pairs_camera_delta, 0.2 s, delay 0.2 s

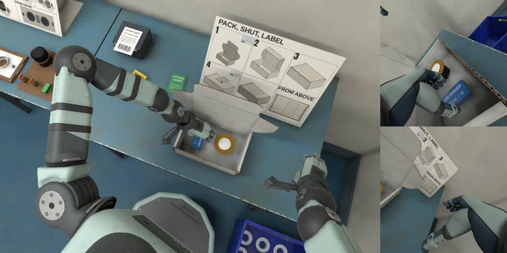R 286 123 703, 1 30 95, 58 -78 24, 81, tips 13 -10 103, 18 89 104, 3 90 105, -11 90 102. L 32 38 954, -3 27 96, -97 -25 4, 56, tips 12 -5 104, 18 -74 106, 3 -74 106, -10 -74 102. Base. Camera 1777, -1 -30 -95

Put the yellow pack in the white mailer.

R: position x=+1 y=+1 z=-1 rotation rx=+0.1 ry=+0.0 rz=+0.0 | L: position x=-58 y=-18 z=-57 rotation rx=+8.1 ry=-10.3 rz=-11.7 grip=+1 thumb thumb_x=+0 thumb_y=+0 thumb_z=+0 index index_x=+0 index_y=+0 index_z=+0 middle middle_x=+0 middle_y=+0 middle_z=+0 ring ring_x=+0 ring_y=+0 ring_z=+0 | base forward=+0 left=+0 turn_left=+0.0
